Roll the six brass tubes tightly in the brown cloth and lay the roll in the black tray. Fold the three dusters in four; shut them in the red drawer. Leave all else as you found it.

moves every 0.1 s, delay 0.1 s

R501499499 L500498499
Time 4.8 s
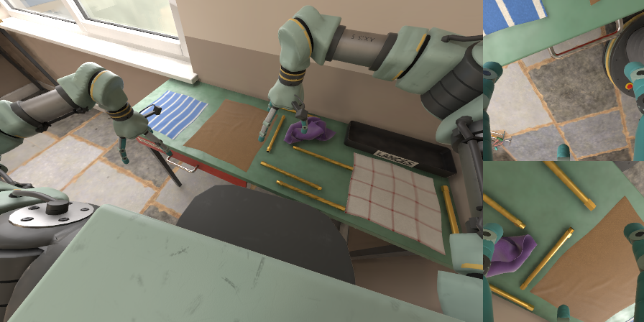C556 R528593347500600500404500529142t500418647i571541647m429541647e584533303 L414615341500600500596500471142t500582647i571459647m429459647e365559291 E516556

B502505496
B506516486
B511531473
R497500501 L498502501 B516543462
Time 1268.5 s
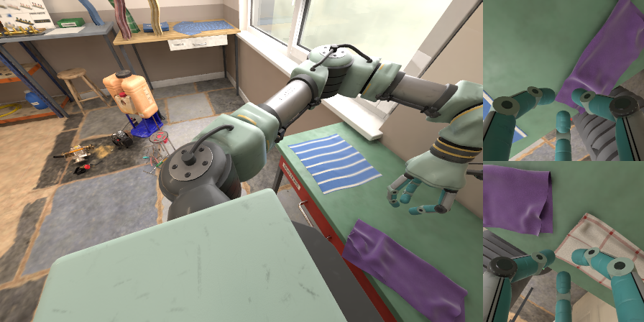C550 R625597229485598513533517407023t500480647i517510647m483510647e604527158 L604598301500597474533476409023t500520647i517490647m483490647e545538354 E570550

R499499499 B500572501
B500568501
B500562501
B500556500
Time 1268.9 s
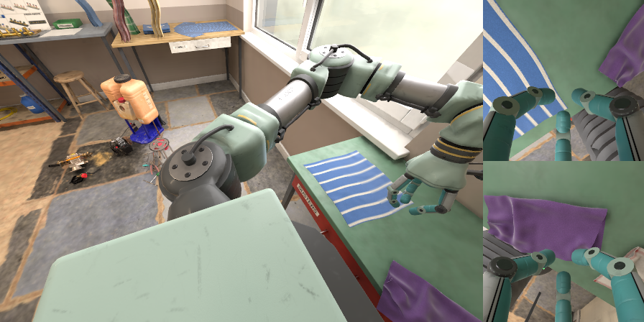C550 R627596227485598513533517407023t500480647i517510647m483510647e605526156 L606597299500597474533476409023t500520647i517490647m483490647e547537352 E570550

B500547500
R500499498501500500500 B500539500
B500529501
B500519500
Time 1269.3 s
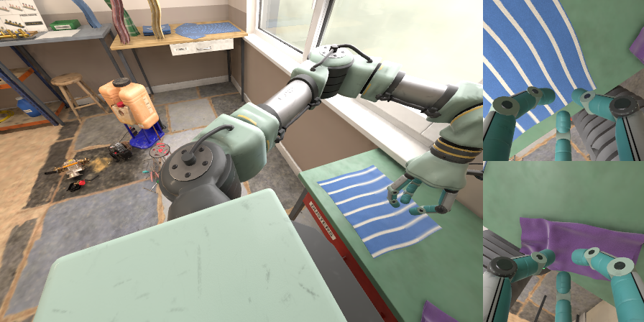C550 R628596225485598513533517407023t500480647i517510647m483510647e607525154 L608596297500597474533475409023t500520647i517490647m483490647e548536350 E570550

hold
hold
hold
hold
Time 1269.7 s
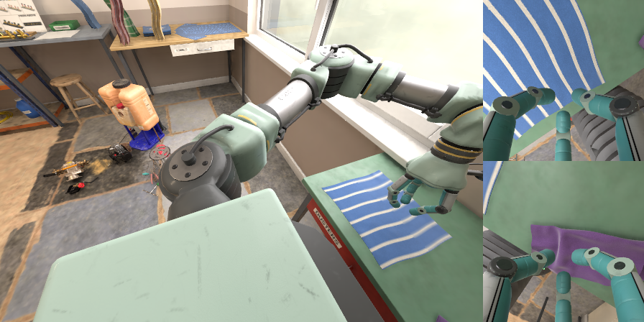C551 R627597221485598513533517407023t500480647i517510647m483510647e606527150 L607597293500597474533476409023t500520647i517490647m483490647e548538346 E570550

hold
hold
E493501
E472503
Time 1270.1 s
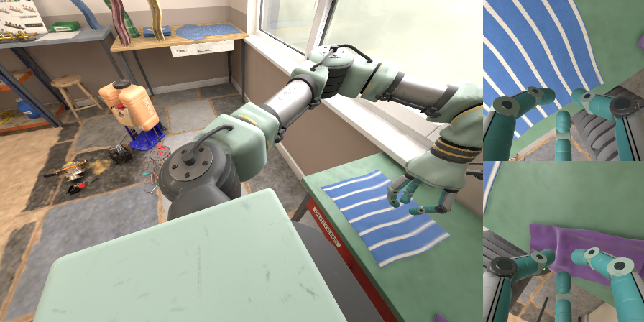C551 R627597222485598513533518407023t500480647i517510647m483510647e606527151 L606597294500597474533476409023t500520647i517490647m483490647e547538347 E570550

E439506
E404510
E374513
E355515
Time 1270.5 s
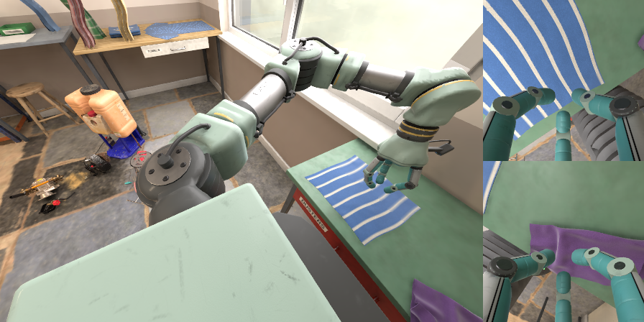C551 R629597240484598511545518413023t500480647i517510647m483510647e617526167 L599597308503597475545476414023t500520647i517490647m483490647e533538353 E560551

E351515
E360514
E384511
E419508
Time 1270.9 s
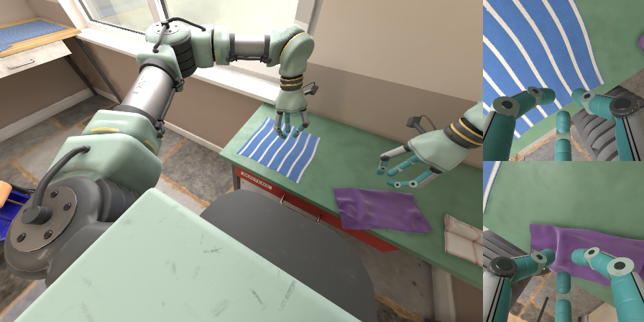C555 R602599309480598501586518452023t500480647i517510647m483510647e632528242 L539599350517597480585476453023t500520647i517490647m483490647e459539351 E526554

hold
hold
hold
hold
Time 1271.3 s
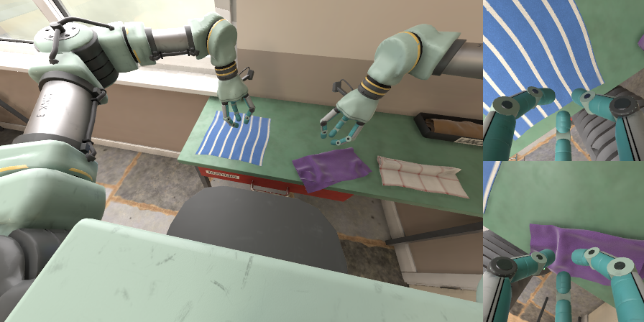C556 R572598338481598494597518482023t500480647i517510647m483510647e622528284 L499598356522597487595476482023t500520647i517490647m483490647e423539331 E510556

hold
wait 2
R494500502t500492500i507504500m493504500 L496500501t500508500i507496500m493496500
R486501505501500500500t500485500i513508500m487508500 L492501503501500500500t500515500i513493500m487493500
R476503509502500501500i512507500m488507500 L485504507
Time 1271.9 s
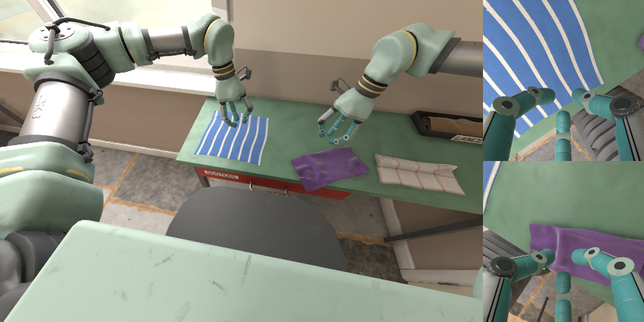C556 R570598339481598494597518483025t500479647i518510647m482510647e622528285 L498598356522597487596476484025t500521647i518490647m482489647e422539330 E510556

R467504512 L479506510502499499500
R462505515503501501500 L475507513503499499500
R459506516503501501500 L474507513
R459506516503501501500 L475507513503500500500
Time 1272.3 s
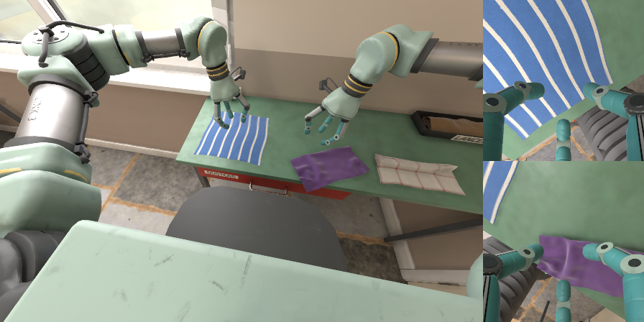C556 R562600342480598495597519484052t500466647i530517647m471517647e617529291 L492600359523597489596476484052t500534647i529483647m470483647e418540329 E510556

R460506516503501502500 L475507513503500500500
R460506516 L475507513
R460506516503501502500 L475507513503499499500
R459506516503501501500 L475507513
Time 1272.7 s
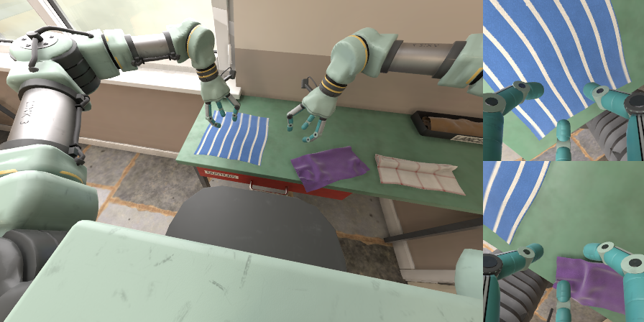C556 R549602348479598498596521483053t500465647i530517647m470517647e609531298 L484603363523597492596476483053t500535647i530483647m470483647e413541327 E510556

R459506516503500501500 L475508513503499499500
R460506515503500501500 L477510512
R461508515503500502500 L480513510502500500500
R463511515503501502500 L484517508
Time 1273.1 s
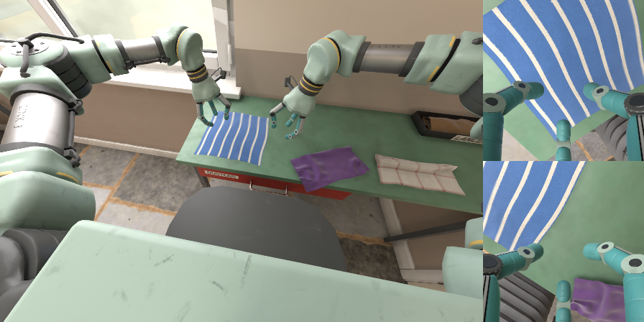C556 R536604353478598501596522483053t500465647i530517647m470517647e600533304 L477606368524597494595475483053t500535647i530483647m470483647e409543325 E510556

R466514515 L487521506501500500500
R469521513 L490524505
R473527512 L492526503
R478533509501500500500 L495527502
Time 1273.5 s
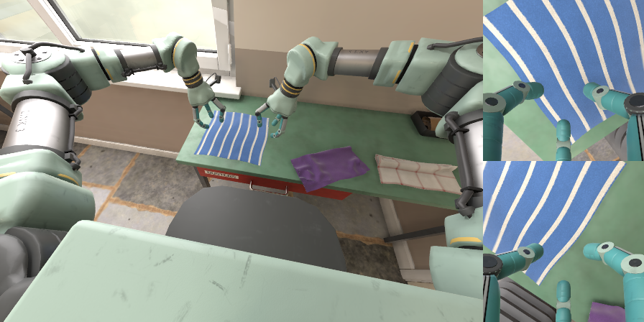C556 R525608358477597503596524483053t500465647i530517647m470517647e591537310 L472612370524597495595475483053t500535647i530483647m470483647e407547325 E510556

R484535508 L496526501
R490532504 L498523500
R495526502 L500518499
R499516500 L501511499
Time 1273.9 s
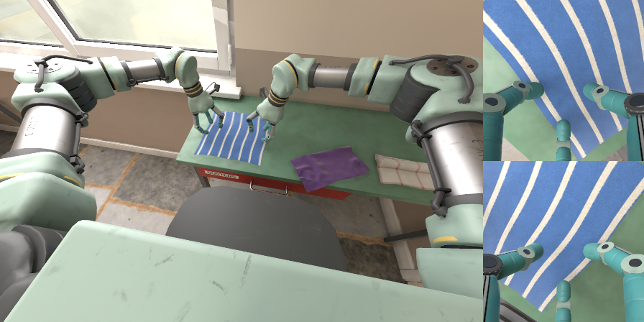C556 R517616363477597504596524482053t500465647i530517647m470517647e582541314 L468618374524597495595475482053t500535647i530483647m470483647e404548327 E510556

hold
hold
R501501499 Li501499500
hold
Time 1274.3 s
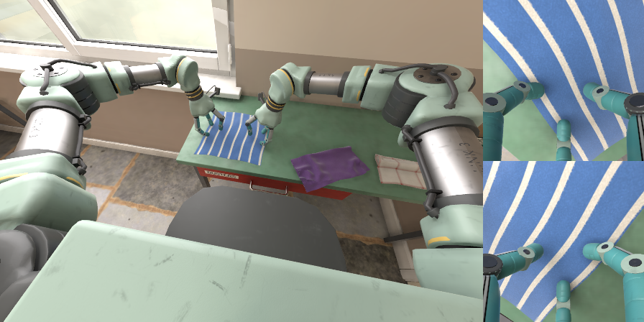C556 R518623362477597504596524483052t500465647i530517647m470517647e583547314 L470623372524597496595475483052t500535647i529484646m470484646e407553325 E510556

Rm499501500 Li501498501m499498501
Rt500505500i496498500m504498500 Lt500495500i497501501m504501501
L500502499
R502501498t500505500i496498500m504498500 L499502499t500495500i496502500m504502500
Rt500505500i496498500m504498500 Lt500495500i496502500m505502500
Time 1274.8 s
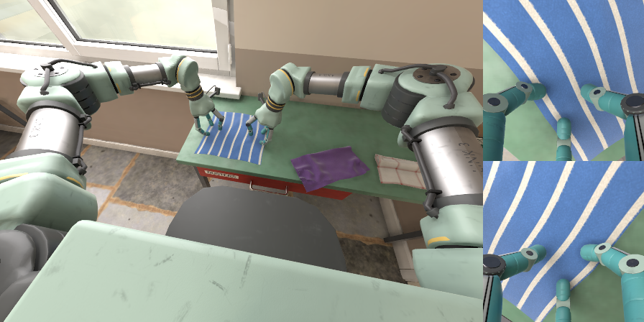C556 R518623362477597504596524483045t500470647i526515646m473515646e583547314 L470623372524597496595476483045t500530647i527485646m473486647e407553325 E510556

R503501498t500505500i496498500m504498500 L498502499t500495500i496502500m505502500
Rt500505500 Lt500495500i496501501
R503500498t500505500i496499500m504499500 Lt500495500i497501501m504501501
R503500498t500505500i497499501m503499501 L499501499t500495500i497501501m504501501
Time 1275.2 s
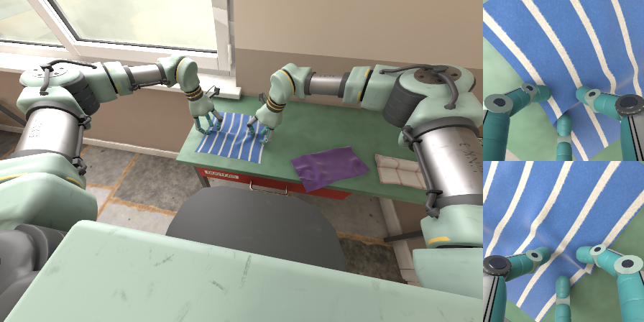C556 R519624362477597504596524483034t500475647i522512646m478512646e583547314 L470624372524597496595475483033t500525647i522488646m479489646e407553325 E510556

R503500498t500505500i497499501m503499501 L498502498t500495500i496501501m504501501
R503500498t500505500i497499501m503499501 Lt500495500i496501500m504501500
R503501498t500505500i496498500m504498500 L498502499t500495500i496501500m505501500
Rt500505500i496498500m504498500 Lt500495500i496501500m504501500
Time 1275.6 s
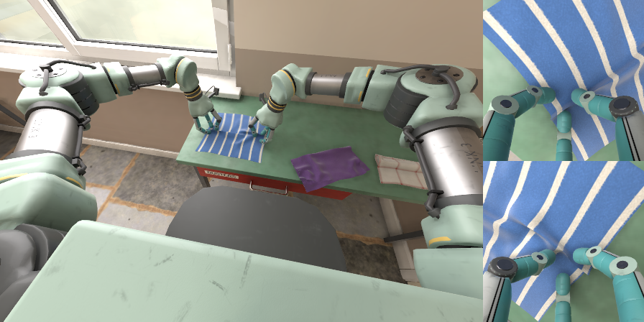C556 R519624361477597504596524483024t500481647i519510646m481510646e584547314 L469624372524597496595475483022t500518647i518491646m483492646e406553325 E510556

R503501498t500505500i496498500m504498500 L498501499t500495500m504501501
Rt500505500i496499500m504499500 Lt500495500i497500501m503501501
R503500498t500505500i496499500m504499500 L498501499t500495500i497500501m503501501
Rt500505500i496499501m504499501 L498501499t500495500i497500501m504501501
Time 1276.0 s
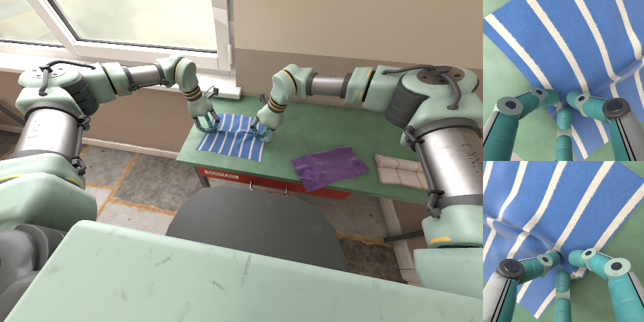C556 R520624361477597504596524483013t500488647i514507646m486507646e584547313 L469624372524597496595475483011t500513647i513493646m489495646e406553325 E510556

R503500498t500505500i497499501m503499501 Lt500495500i497501501m504501501
Rt500505500i496498501m503498501 L498501499t500494500i497501501m504501501
R503501498t500506500i495498500m504498500 L498502499t500493499i496501501m505502500
R503501499t500507499i495498500m505498500 Lt500497498i495502500m502500499
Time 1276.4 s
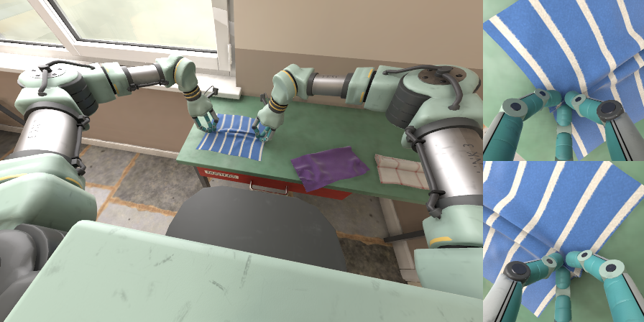C556 R520624361476597504596524483006t500491648i511505647m489505647e585547313 L468624372524597496595475483005t500510649i511495647m491496647e406553325 E510556

Rt500503498i494497499m506498499 L498503499i494502499
Rt500502498i498500499m507497499 L498503499t500493497i496500498m504501498
Rm507497499 Lt500481491i484507490m519509489
R502502498t500504498i496500498m504499498 Lt500471483i472514478m531515477
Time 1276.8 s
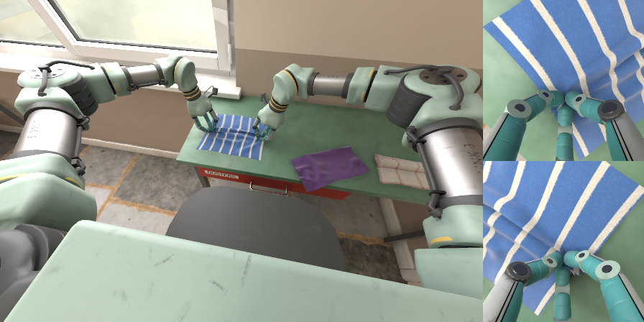C556 R521624361476597504596524483003t500491648i510504648m492503648e585547313 L468624372525597496595475483004t500510648i509497647m490497647e406553325 E510556

Rt500516492i481492490m516492489 Lt500466475i465518467m538520465
Rt500526483i469485476m528486476
Rt500533476i462480465m536481465 Lt500468476i469514471
Rm534483467 Lm535521466
